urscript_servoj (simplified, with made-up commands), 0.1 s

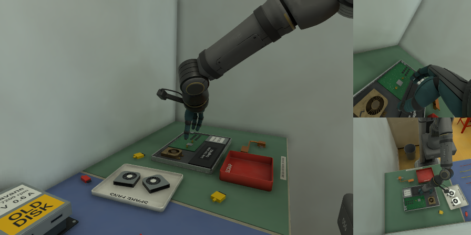R joints 10 31 4 94 -58 53 121, 545 -180 78, 19 -10 -98, 2 -99 11, 57, tips 12 4 105, 18 74 105, 4 74 105. Torso joints 439. Base. Camera 313 401 284, 42 -87 -26, -90 -44 2
servoj([0.1811, 0.5495, 0.0678, 1.6366, -1.0138, 0.9310, 2.1095])
rq_move(75)
set_thumb([0.012, 0.004, 0.105])
set_index([0.018, 0.074, 0.105])
set_middle([0.004, 0.074, 0.105])
set_torso([0.439])
set_base([0.000, 0.000, 0.0000])

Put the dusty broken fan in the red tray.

servoj([0.1646, 0.7724, 0.1395, 1.2912, -0.8567, 1.1470, 1.8826])
rq_move(74)
set_index([0.018, 0.075, 0.105])
set_base([0.000, 0.000, -0.0004])
